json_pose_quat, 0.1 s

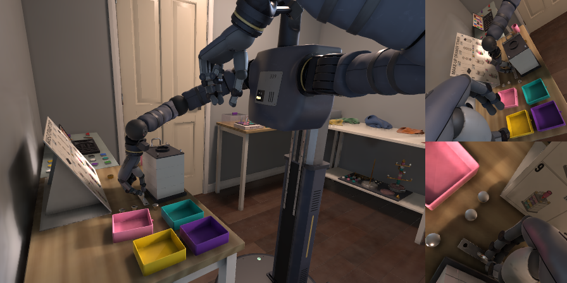R 549 -123 37, -47 -5 -88, 88 11 -47, 1, tips 15 38 124, 23 54 125, 6 54 125, -9 40 60, -21 39 54. L 420 249 397, 0 0 -100, -34 94 0, 26, tips 15 -26 124, 24 -67 125, 6 -67 125, -10 -40 66, -21 -39 60. Base. Camera 649 680 437, -41 -87 -26, -91 42 3
{"right": {"position": [0.549, -0.123, 0.037], "rotation": [0.162, -0.643, -0.726, 0.180], "gripper": 0.001, "thumb": [0.015, 0.038, 0.124], "index": [0.023, 0.054, 0.125], "middle": [0.006, 0.054, 0.125], "ring": [-0.009, 0.040, 0.060], "little": [-0.021, 0.039, 0.054]}, "left": {"position": [0.420, 0.249, 0.397], "rotation": [0.000, 0.174, -0.985, -0.001], "gripper": 0.026, "thumb": [0.015, -0.026, 0.124], "index": [0.024, -0.067, 0.125], "middle": [0.006, -0.067, 0.125], "ring": [-0.010, -0.040, 0.066], "little": [-0.021, -0.039, 0.060]}, "base": [0.000, 0.000, 0.000]}

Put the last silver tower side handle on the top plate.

{"right": {"position": [0.548, -0.124, 0.051], "gripper": 0.000, "thumb": [0.017, 0.055, 0.118], "index": [0.022, 0.046, 0.122], "middle": [0.005, 0.047, 0.121], "ring": [-0.010, 0.040, 0.058], "little": [-0.021, 0.040, 0.053]}, "left": {"middle": [0.006, -0.068, 0.125], "ring": [-0.010, -0.041, 0.066]}}
